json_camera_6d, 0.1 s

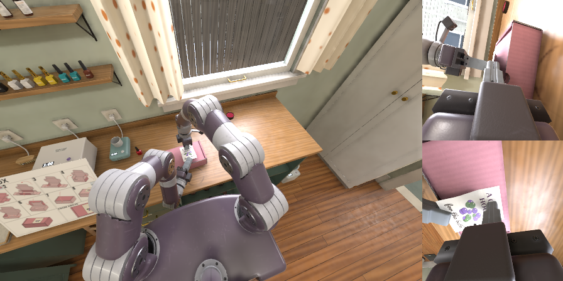R -142 40 871, -6 60 79, -35 -76 55, 0. L -119 108 813, 27 -74 62, 4 65 76, 0. Base. Camera 813, 0 -58 -81
{"right": {"position": [-0.142, 0.040, 0.871], "rotation": [-0.934, 0.246, -0.260, -0.352, -0.758, 0.549], "gripper": 0.000}, "left": {"position": [-0.119, 0.108, 0.813], "rotation": [0.962, 0.178, -0.209, 0.043, 0.654, 0.756], "gripper": 0.000}, "base": [0.000, 0.000, 0.000]}

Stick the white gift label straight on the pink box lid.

{"right": {"position": [-0.142, 0.042, 0.875], "rotation": [-0.933, 0.244, -0.263, -0.353, -0.757, 0.550], "gripper": 0.000}, "left": {"position": [-0.119, 0.108, 0.811], "rotation": [0.961, 0.179, -0.211, 0.044, 0.653, 0.756], "gripper": 0.013}, "base": [0.000, 0.000, 0.000]}
